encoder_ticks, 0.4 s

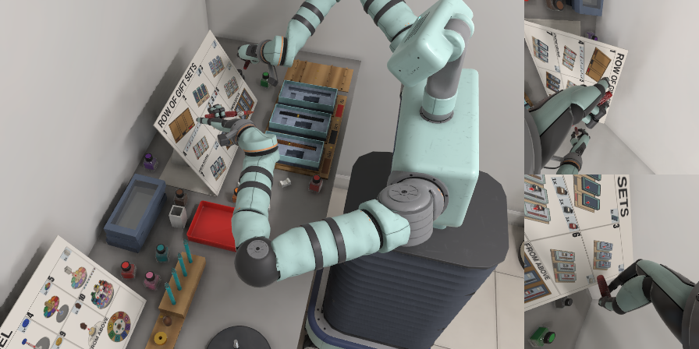R joints 114 69 -114 117 69 -94 104, 557 -305 216, 17 -59 -79, 98 1 21, 3, tips 13 28 104, 13 50 105, 6 38 53. L joints 82 57 -71 121 13 -49 -86, 557 11 350, 60 -60 53, -49 24 84, 0, tips 45 -84 65, 19 -39 47, 4 -38 45. Torso joints 237. Base. Camera 208 791 1142, 16 -59 -79, -96 -27 0
3343,2831,751,3376,2839,976,3233,3,13,28,104,13,50,105,6,38,53,2987,2702,1235,3428,2201,1493,1070,0,45,-84,65,19,-39,47,4,-38,45,237,0,0,2048

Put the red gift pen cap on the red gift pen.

3387,2811,776,3481,2701,1070,3056,0,15,39,101,15,40,102,6,38,53,3059,2725,1186,3427,2312,1507,1021,0,45,-84,65,19,-41,47,4,-41,44,237,0,0,2048
